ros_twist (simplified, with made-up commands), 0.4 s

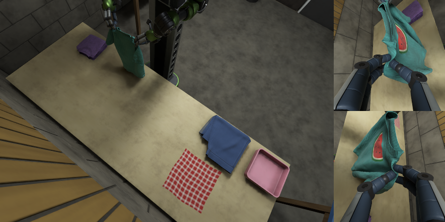R 290 -97 356, 51 63 -59, 71 8 70, 0, tips 0 5 142, 12 16 146, -12 14 143. L 293 87 361, 49 -65 -58, -70 10 -70, 0, tips 0 7 146, 12 -5 147, -12 -4 148. Base. Camera 780 592 1113, -33 -15 -93, -60 79 8

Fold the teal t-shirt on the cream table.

right_twist: {linear: {x: 0.005, y: -0.002, z: 0.012}, angular: {x: 0.05, y: -0.05, z: 0.00}}
right_gripper: {position: 0.000}
right_thumb: {thumb_x: 0.000, thumb_y: 0.000, thumb_z: 0.000}
right_index: {index_x: 0.000, index_y: 0.000, index_z: 0.000}
right_middle: {middle_x: 0.000, middle_y: 0.000, middle_z: 0.000}
left_twist: {linear: {x: 0.004, y: 0.001, z: 0.012}, angular: {x: -0.02, y: -0.04, z: 0.00}}
left_gripper: {position: 0.000}
left_thumb: {thumb_x: 0.000, thumb_y: 0.000, thumb_z: 0.000}
left_index: {index_x: 0.000, index_y: 0.000, index_z: 0.000}
left_middle: {middle_x: 0.000, middle_y: 0.000, middle_z: 0.000}
cmd_vel: {linear: {x: 0.000, y: 0.000}, angular: {z: 0.000}}
